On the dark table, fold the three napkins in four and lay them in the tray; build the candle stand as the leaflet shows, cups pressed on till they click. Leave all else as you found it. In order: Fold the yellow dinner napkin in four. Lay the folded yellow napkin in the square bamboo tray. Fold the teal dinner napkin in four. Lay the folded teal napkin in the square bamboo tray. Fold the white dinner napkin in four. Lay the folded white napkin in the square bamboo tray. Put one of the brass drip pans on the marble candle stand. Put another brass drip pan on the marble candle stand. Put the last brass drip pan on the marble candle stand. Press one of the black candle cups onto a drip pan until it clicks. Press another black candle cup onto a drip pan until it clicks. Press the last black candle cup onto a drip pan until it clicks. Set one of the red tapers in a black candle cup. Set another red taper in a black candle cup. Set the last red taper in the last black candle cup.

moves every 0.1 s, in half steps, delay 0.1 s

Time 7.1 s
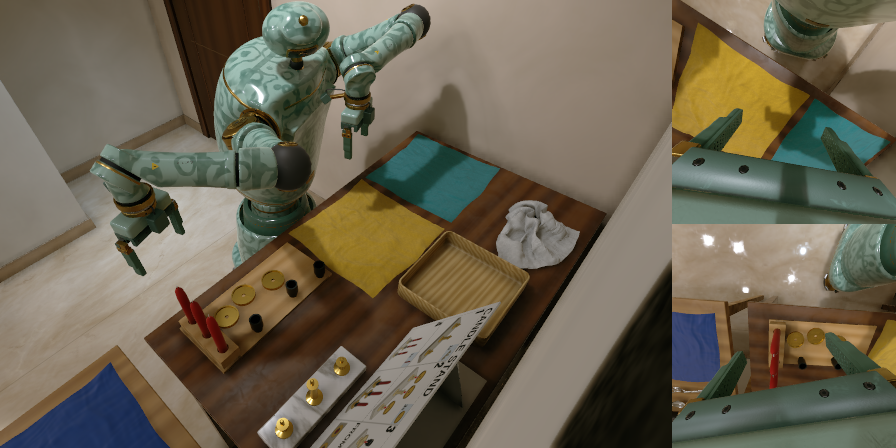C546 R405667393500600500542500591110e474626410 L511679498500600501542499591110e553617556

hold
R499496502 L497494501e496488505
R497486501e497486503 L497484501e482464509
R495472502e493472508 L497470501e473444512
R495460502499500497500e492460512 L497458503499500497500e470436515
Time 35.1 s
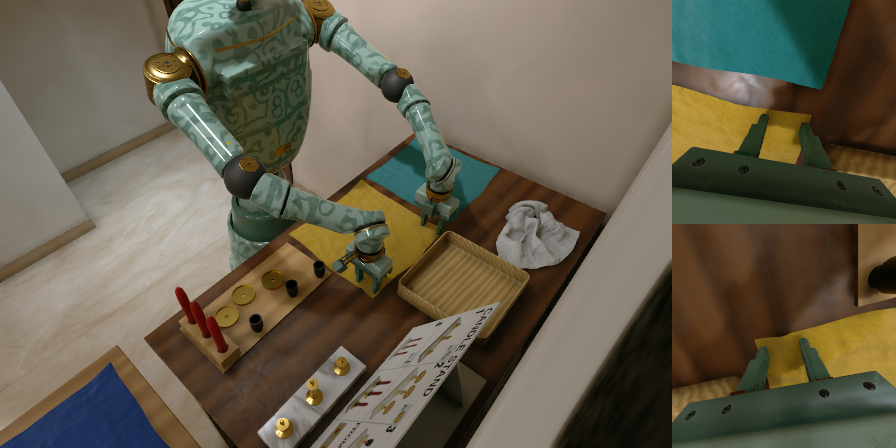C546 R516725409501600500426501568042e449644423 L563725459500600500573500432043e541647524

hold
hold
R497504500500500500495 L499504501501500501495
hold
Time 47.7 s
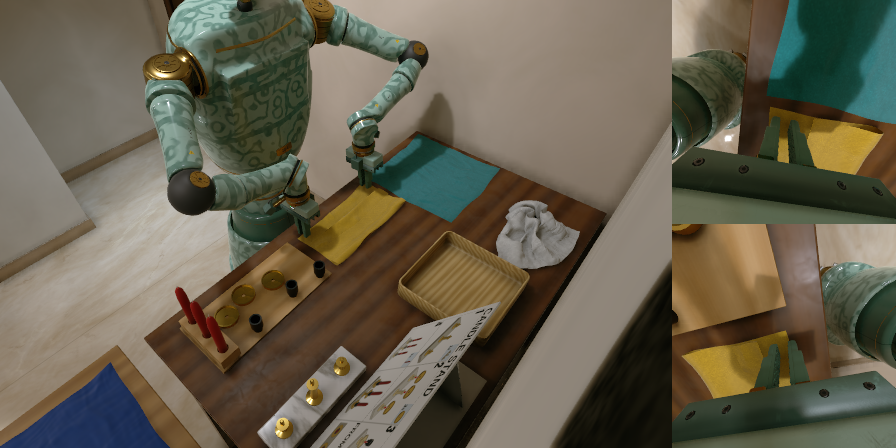C546 R472723455506600495427508568013e425640408 L517724508506600494573492432013e556645565

R482492516 L482490516
R485482513499500501500 L485480513
R490470509 L490470509
R494454505 L494456505
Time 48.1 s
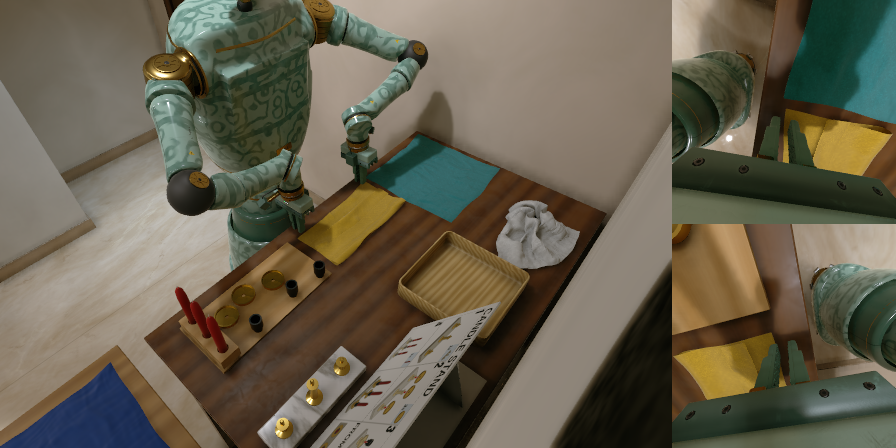C546 R468721458506600495427508568013e425640407 L514722512506600494573492432013e556645566

R499444501 L497444500
R503440497 L503440494
R507446493 L507446493
R506466495500500500500 L504466496
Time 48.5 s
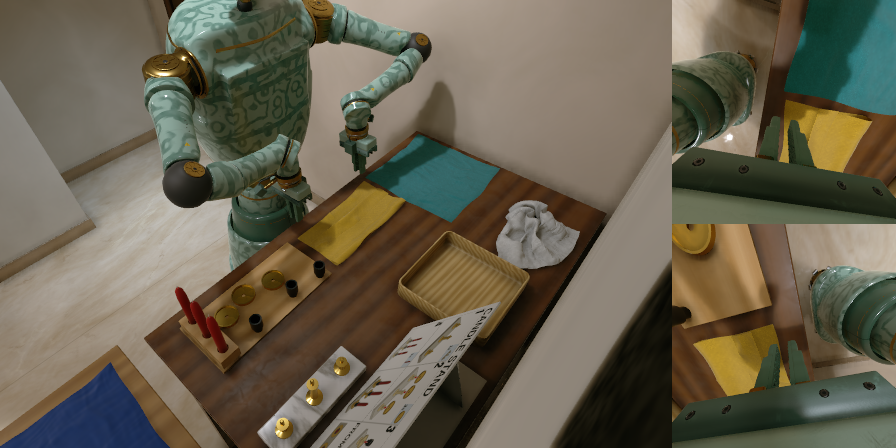C546 R468710459506600495427508568013e425632406 L513711512506600494573492432013e558639566

L501488499
hold
hold
R501500499500504500500 L500500500500496500500
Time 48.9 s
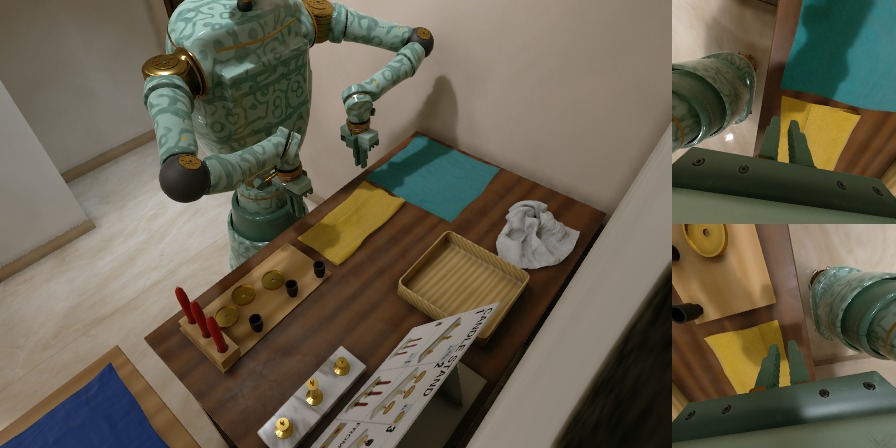C546 R469706458506600495427508568013e425629405 L514707511506600495573492432013e559636566

R503500497500512500503 L500500497500488500503
R506500495503520500500 L502502496499480501500
R509502492503528500500 L505502493500472503500
R509506492501534501500 L506504495500468503500
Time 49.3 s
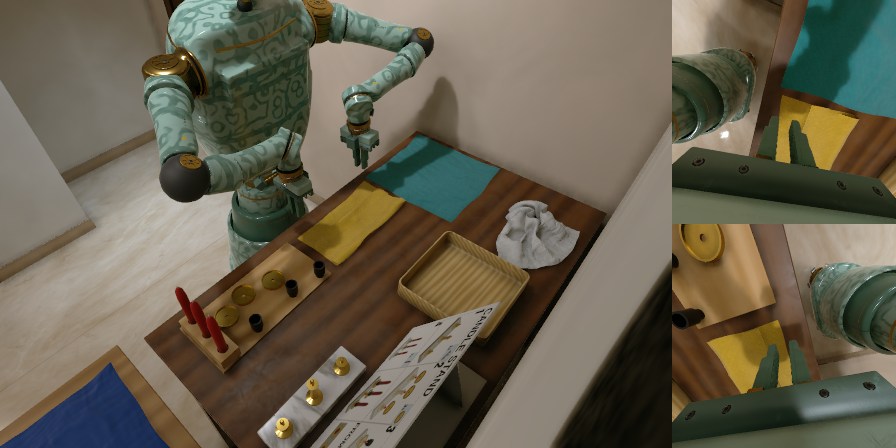C546 R470706457505600495433507574016e425629405 L514707511506600495579492439016e559636566

R509508492501534501503 L505506493500466503503
R509510492503534500500 L503510494500464503500
R507510493503536500500 L503512494501464501500
R507512493503534500500 L503512494501466501500
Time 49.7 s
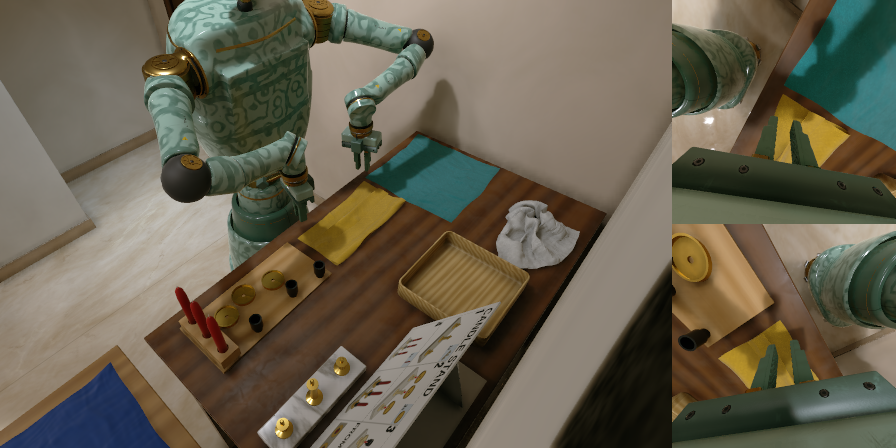C546 R472708455503600495454506588019e426629405 L516709509504600497592495461019e559636565

R506514495504534502504 L502514496500466503504
R506516495503536503500 L502516496500464503500
R504518496501536501500 L503518497500464503500
R504520496503534500500 L503518497500466503500
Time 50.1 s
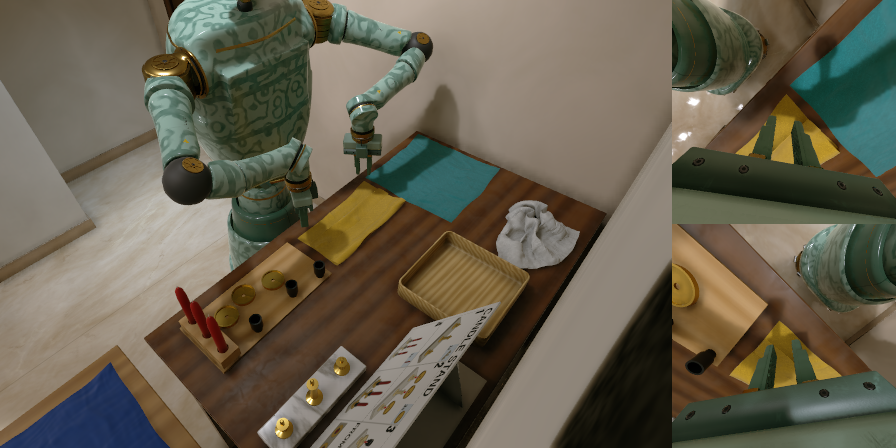C546 R473711454501600497479503598023e426631406 L516712508503600499599497487023e558638563

R503520497503534500504 L501520499500466503504
R502520496503534500500 L499520499500466503500
R500520500503534500500 L500520500500466503500
R500522500501530501500 L500522500500472503500
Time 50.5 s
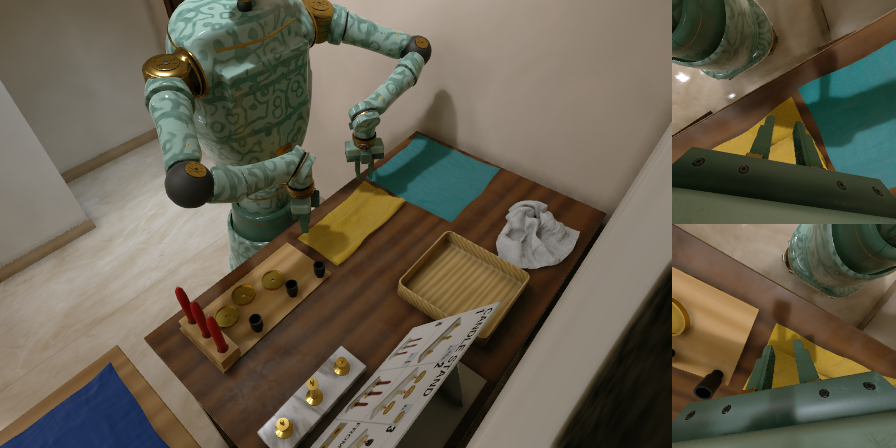C546 R474715453501600499505501600027e426634406 L517716507501600500599499513027e558641563

R500524500501522501500 L500524500500478500500
R500528500500512500500 L500528500500488500500
R499530501 L499530501
R499524501 L499524501
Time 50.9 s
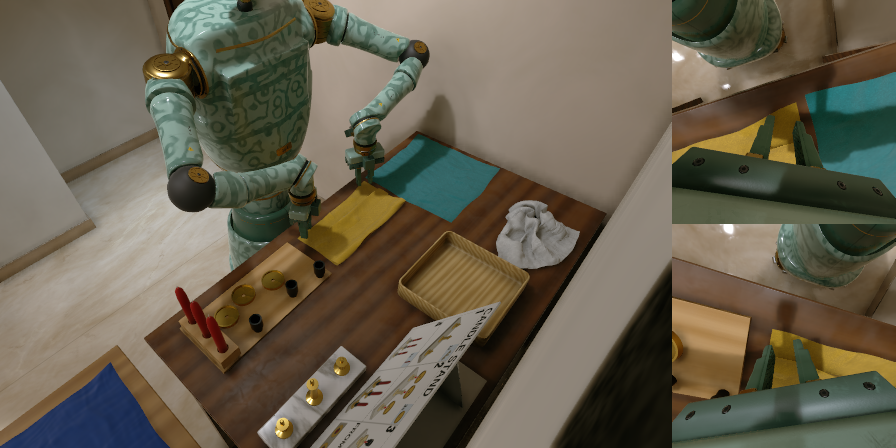C546 R474721453500600500522500598027e426638407 L517722507500600500596500529027e556644564

R500514500 L499516501500500500500
R500506500 L500508500
hold
hold
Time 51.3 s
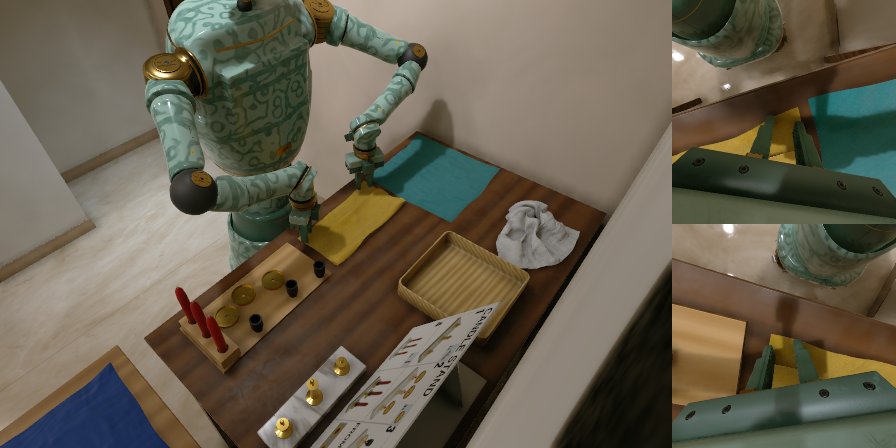C546 R474725453500600500522500598027e426640408 L516725507500600500596500530027e556646564

hold
R500502500
R501504501500500500496 L500504500500500500495
L499504499
R503502503500500500493 L497504497501500499494
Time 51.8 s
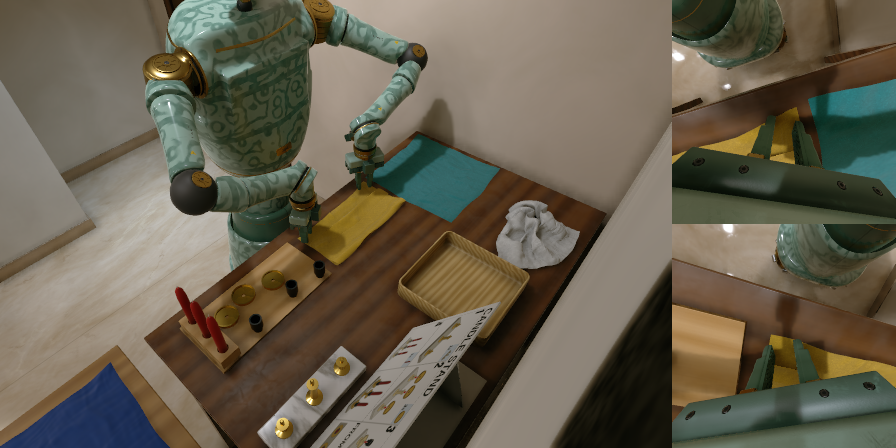C546 R474725453500600500522500598023e426641408 L516725507499600500596501529022e556646564

R504502504 L497504497
R504502504501500501494 L497504497500500500495
R504502504 L496504496
R504502504501500499497 L496504496500500500497
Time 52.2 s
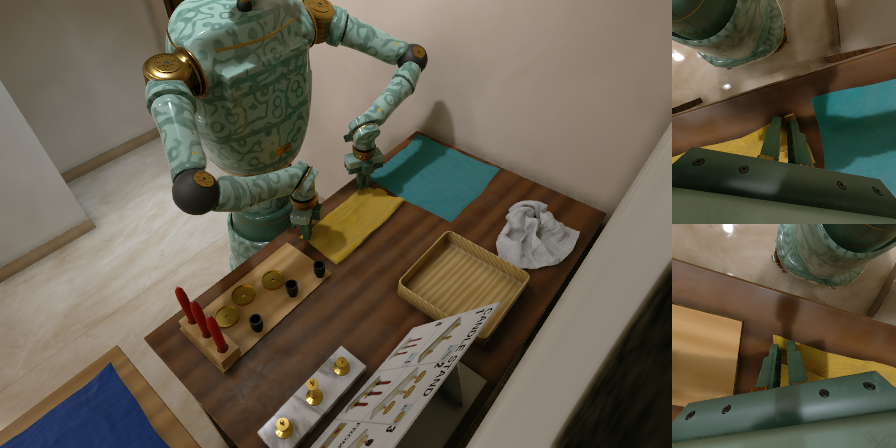C546 R475725454500600500522500598010e427641409 L516725507500600500596500530011e556646563

R503502506 L496504496
R503502506500500500495 L494504497500500500495
R504502507 L494504497
R504502504 L494504497
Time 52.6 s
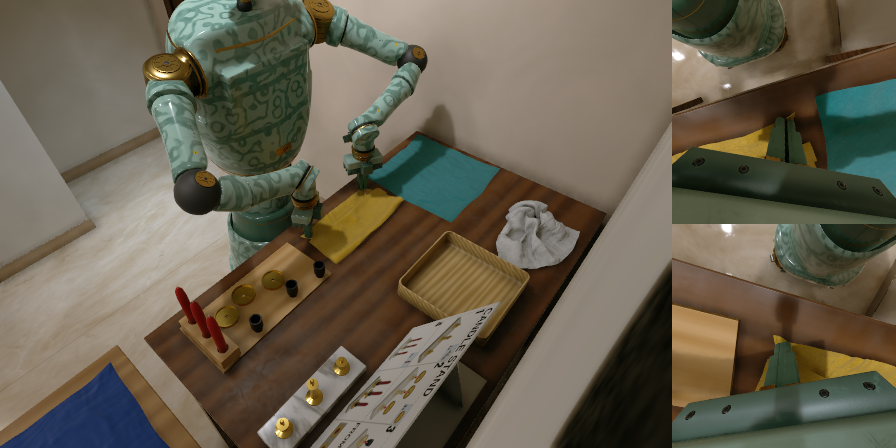C546 R476725454500600500522500598000e428641409 L515725506500600500595500530002e555647562

hold
hold
hold
R499494501
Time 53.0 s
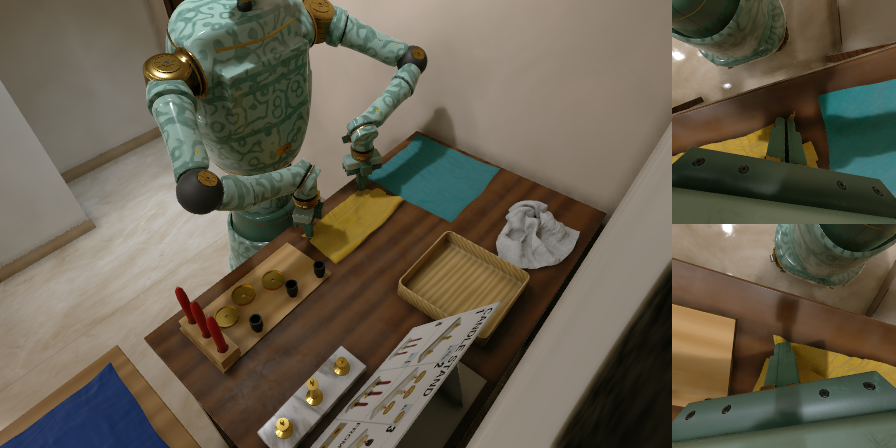C546 R476725455500600500522500598000e429641409 L514725505500600500595500530002e555647561

R497486500500500500532
R496484498
R496488498
R497494497
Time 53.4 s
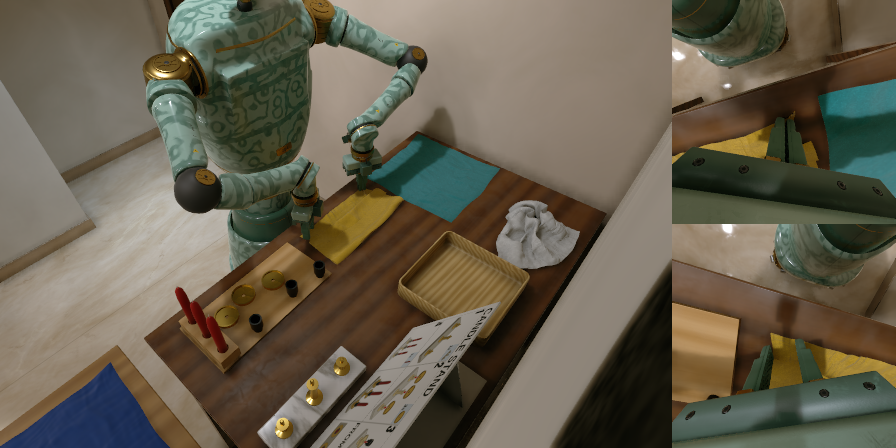C546 R476723455500600500522500598032e428640409 L514725505500600500595500530002e555647561

hold
R500498500
hold
R501500501500502500500
R503500503500506500500
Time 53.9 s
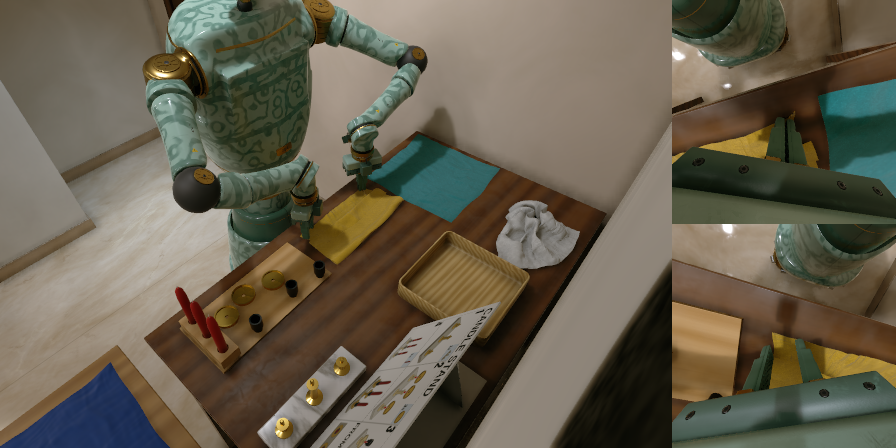C546 R475722455500600500522500598032e428639408 L514725505500600500595500530002e555647561

R505500506500512500500
R508502509500524500500
R509506510500532500497
R507510507500530500500
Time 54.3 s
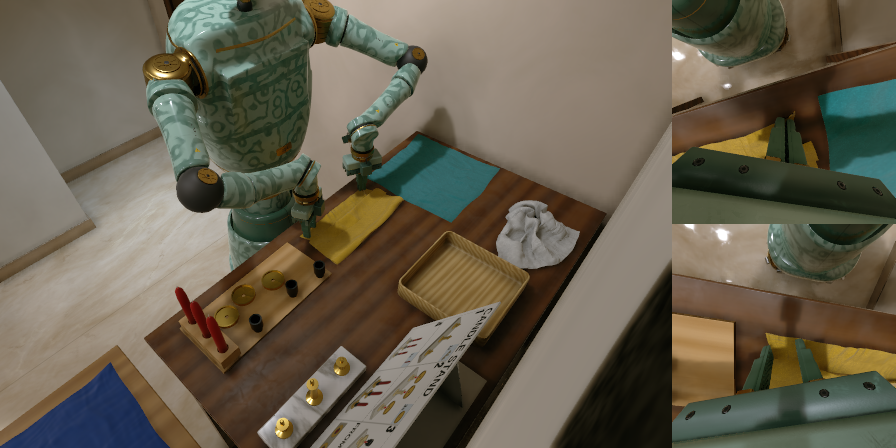C546 R477723456500600500535500594032e429640409 L514725505500600500595500530002e555647561

R504512504500522500500
R501512501500512500500
R500510500
R500506500
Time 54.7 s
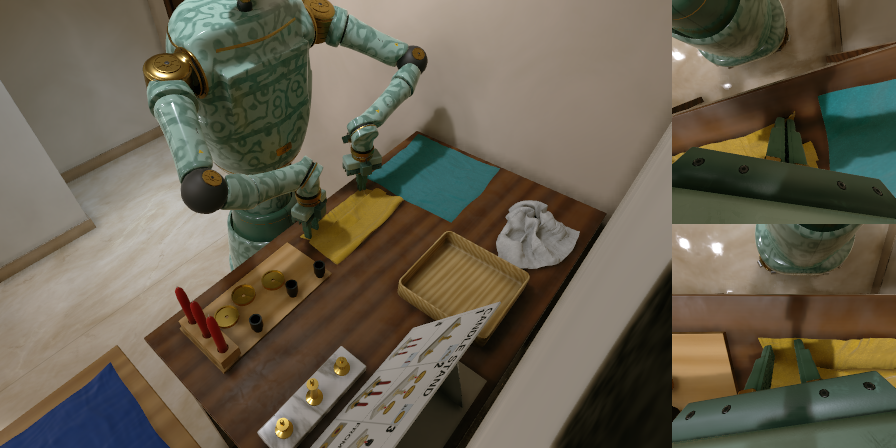C546 R478725457500600500548500588029e431642410 L514725505500600500595500530002e555647561

hold
hold
R500504500500500500496
hold
hold
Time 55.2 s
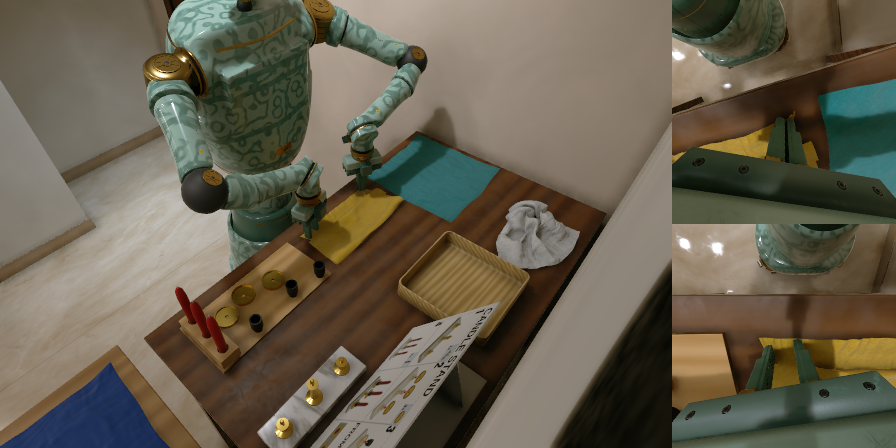C546 R478725457500600499548501588025e431642410 L514725505500600500595500530002e555647561

hold
R500504500501500499495
R501504501
hold
R500504503501498501496
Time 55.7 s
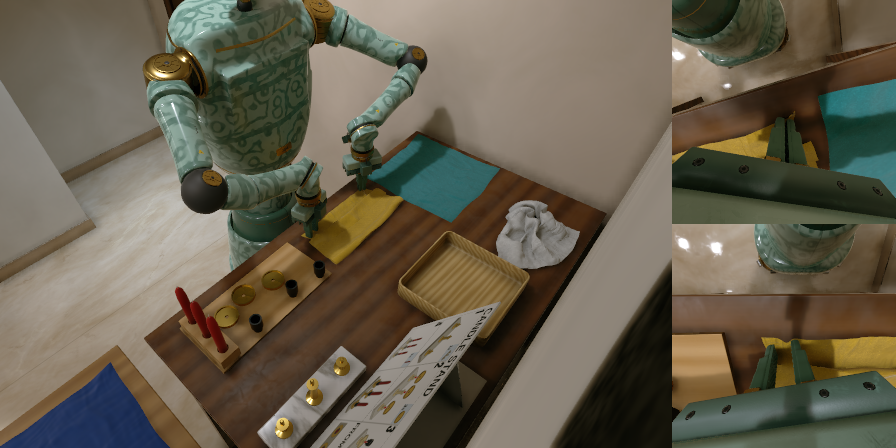C546 R478725457500600500548500588020e431642410 L514725505500600500595500530002e555647561

hold
R501504501
R501504501500500500495
hold
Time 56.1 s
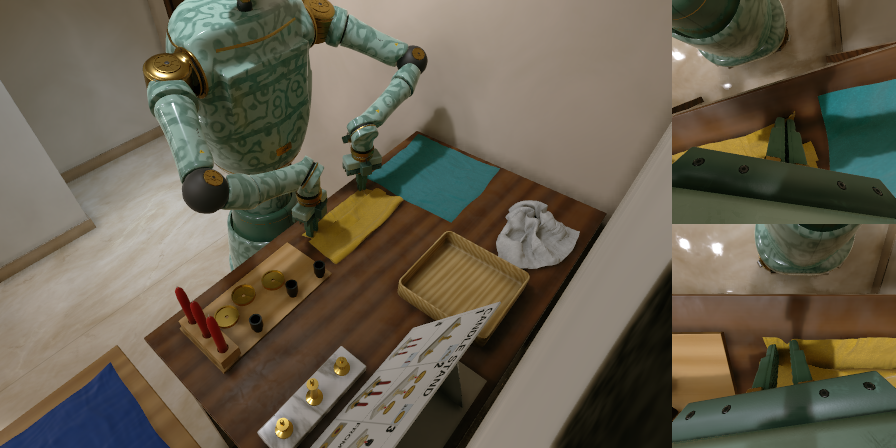C546 R478725457500600500548500588017e431642411 L514725505500600500595500530002e555647561

hold
R500504503501500499497
R500504503501500499497
hold
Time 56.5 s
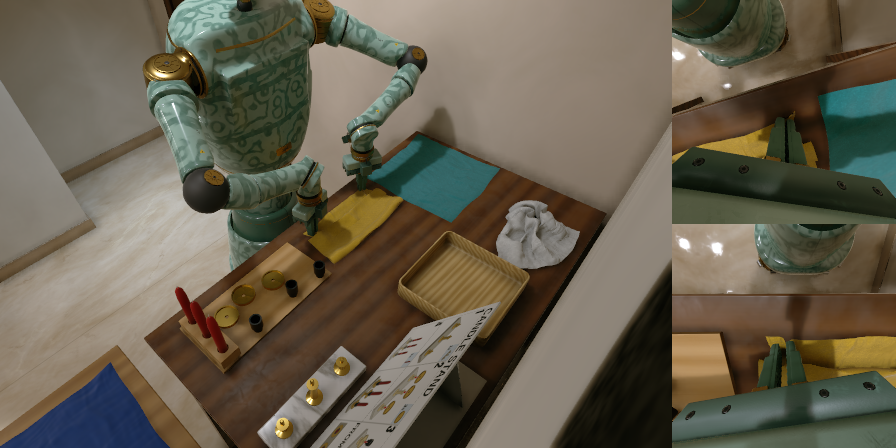C546 R478725457500600500548500588008e431642411 L514725505500600500595500530002e555647561

hold
R500504503501498501495
hold
R501504501500500500500
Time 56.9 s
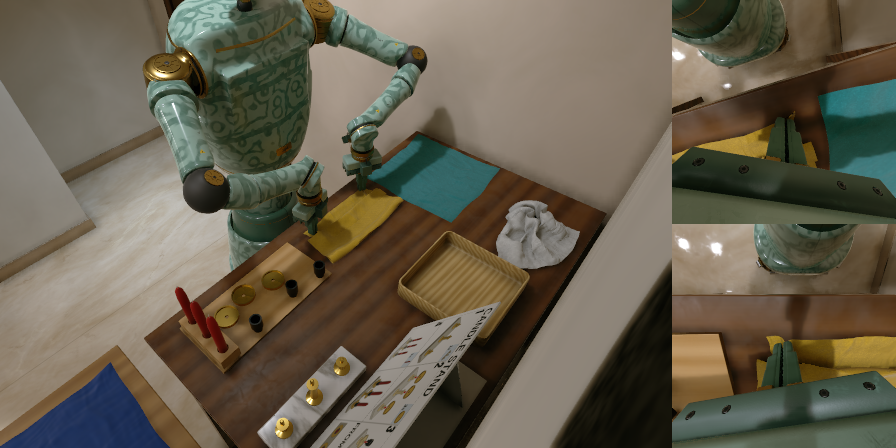C546 R479725458500600500548500588001e432642411 L514725505500600500595500530002e555647561

R501504501
hold
hold
R500492500 L501492499500498500500
R499478499 L504478496500496500500
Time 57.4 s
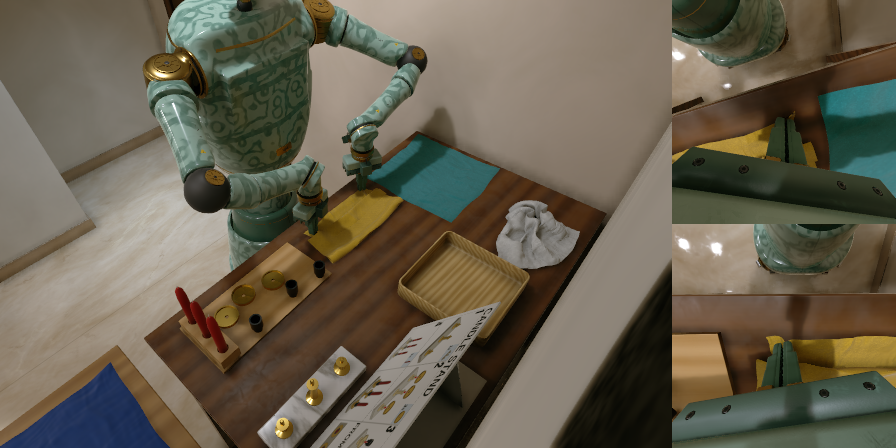C546 R479725458500600500548500588001e432642411 L514725505500600500595500530002e555647561

R499454496500498500500 L508454490500492500500
R499434493500496500500 L508434488500488500500
R501422489 L511422485500488500500
R502418490500498500500 L512420484500488500500
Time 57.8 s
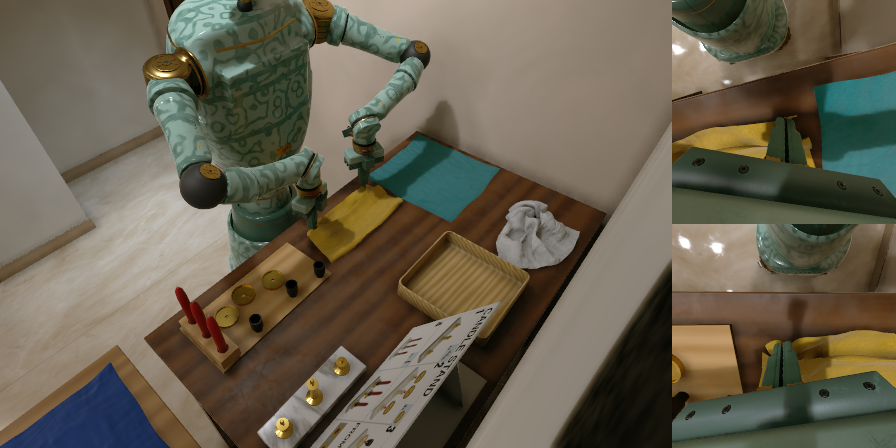C546 R479716457500600500547500588001e431636409 L516716503500600499594500535002e557642560

R503420489500498500500 L514420482500488500500
R506420486 L516420482500490500500
R508420485501498501500 L516420482501492501500
R511420485501496501500 L517420480501494501500
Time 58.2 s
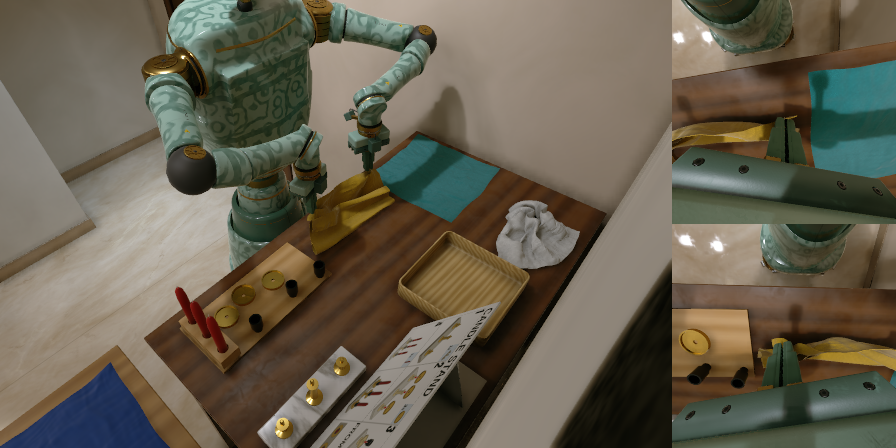C546 R480698454501600500546500589001e429623406 L519699500500600499590500543002e560630559

R511420485 L515420481500494500500
R510420488500498500500 L513420485500494500500
R508420490 L509420489500494500500
R503420494499498501500 L505420493500494500500
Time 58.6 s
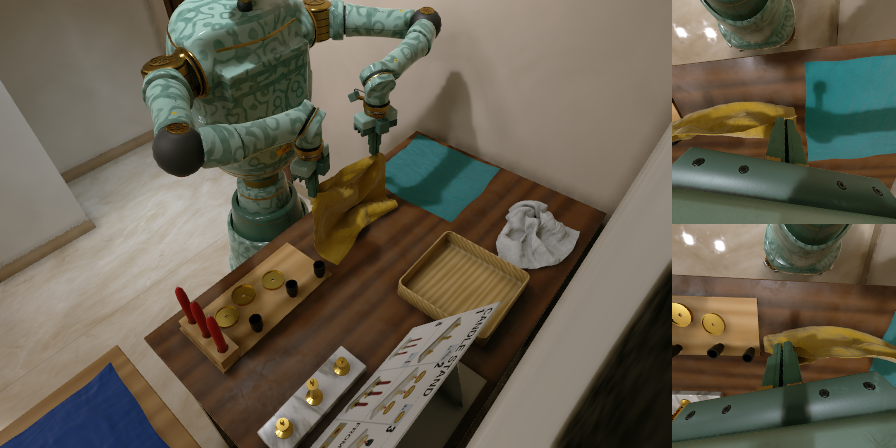C546 R482681451500600500544499590001e427611405 L523681496500600499588501547002e561618557

R501420499 L502418496
R499420501 L499418501
R497418503 L497416503
R496420504 L496418504
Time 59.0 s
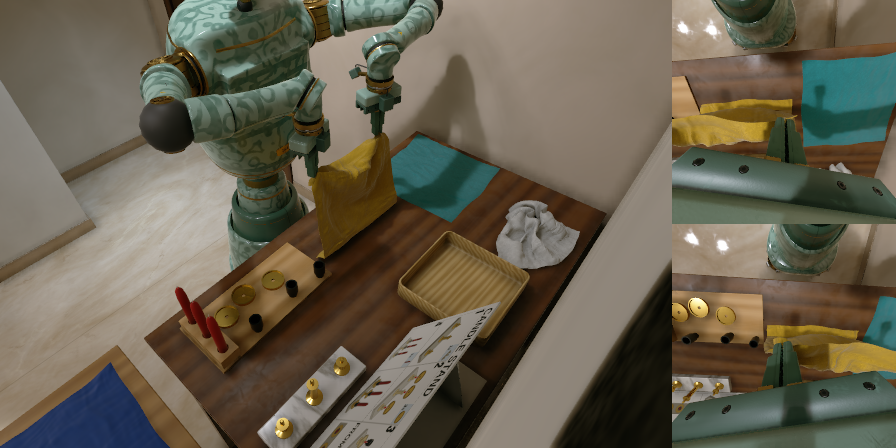C546 R482663450500600500543500590001e426599407 L524664495500600499587500550002e560605558

R494422505 L493420507
R493426507 L491426508
R493446507 L491444505
R494466505 L494464505
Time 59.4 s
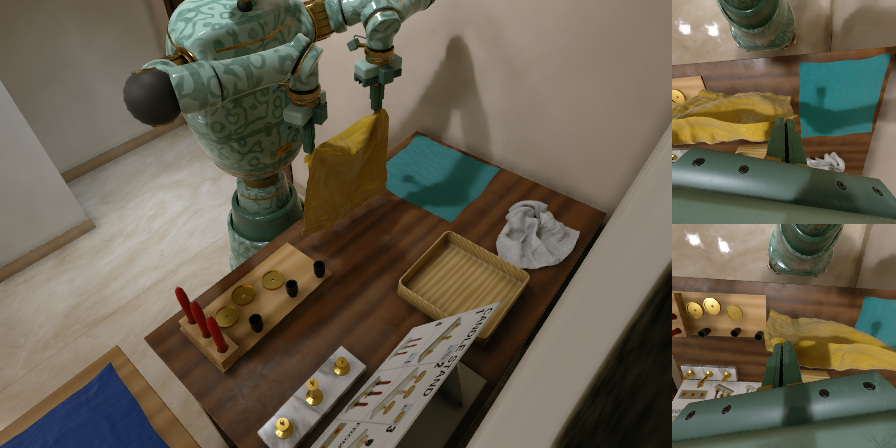C546 R481646451500600500544500590001e422587409 L523646496500600500587500550002e557593560

R497484503 L497484503
L500496500
hold
hold
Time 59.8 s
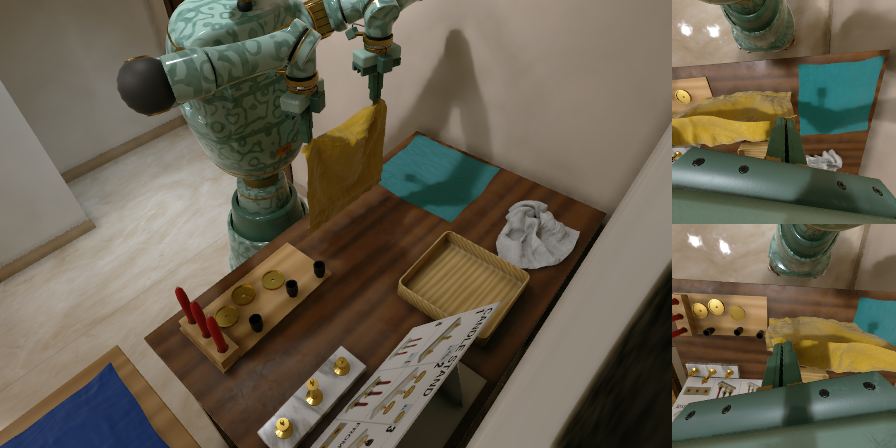C546 R481642452500600500544500590001e421584411 L522642496500600500587500550002e556590560

hold
hold
hold
hold
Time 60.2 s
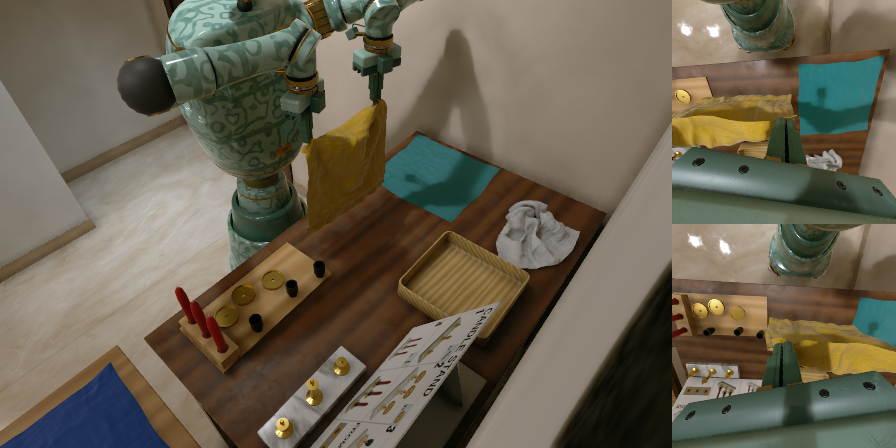C546 R481642452500600500544500590001e421584411 L522642496500600500587500550002e556590560

hold
hold
hold
hold
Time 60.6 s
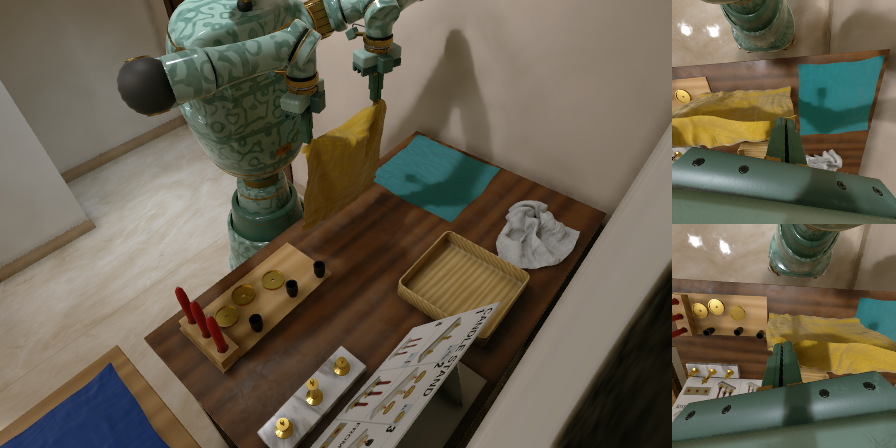C546 R481642452500600500544500590001e421584411 L522642496500600500587500550002e556590560

hold
hold
hold
hold
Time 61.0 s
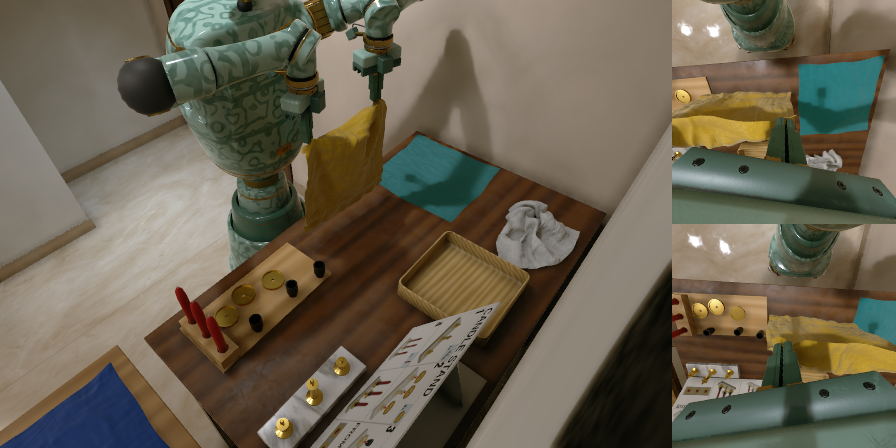C546 R481642452500600500544500590001e421584411 L522642496500600500587500550002e556590560

hold
hold
hold
hold
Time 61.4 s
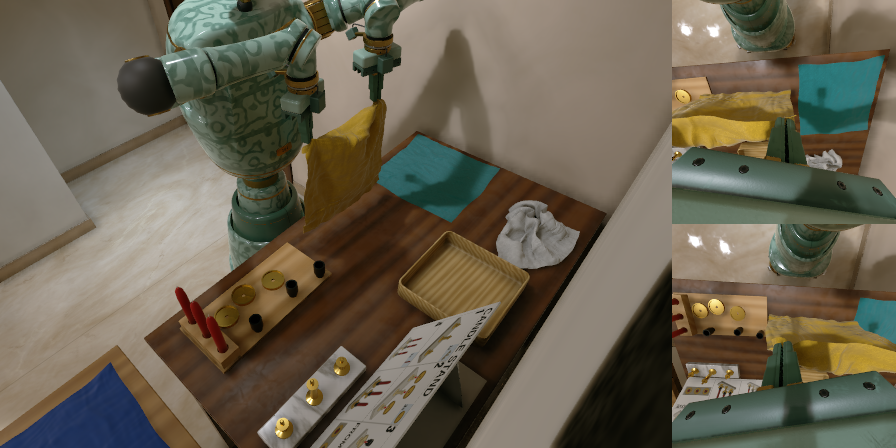C546 R481642452500600500544500590001e421584411 L522642496500600500587500550002e556590560

hold
hold
hold
hold
